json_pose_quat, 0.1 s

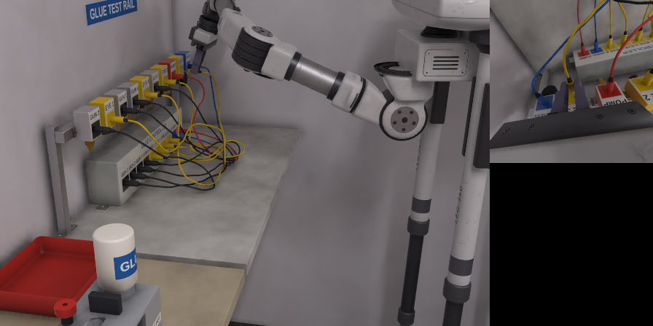R 740 -405 224, 34 -7 -94, 21 98 0, 13. Base. Camera 588 1285 573, 1 -93 -36, -100 0 -1
{"arm": {"position": [0.740, -0.405, 0.224], "rotation": [0.175, 0.102, 0.979, -0.018], "gripper": 0.013}, "base": [0.000, 0.000, 0.000]}

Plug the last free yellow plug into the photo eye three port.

{"arm": {"position": [0.752, -0.408, 0.224], "rotation": [0.180, 0.103, 0.978, -0.017], "gripper": 0.000}}
